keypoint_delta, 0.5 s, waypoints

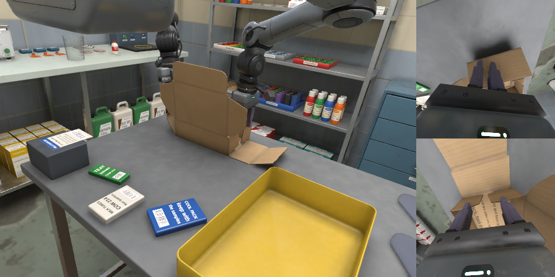R 141 364 843, 0 100 1, -61 1 -80, 64. L -100 337 985, 16 98 -11, 88 -9 47, 16. Base. Camera 451, 3 45 89, 100 -7 0

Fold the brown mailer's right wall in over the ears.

R500512499493499491507499507 L498514495574471447464516533 B500500500
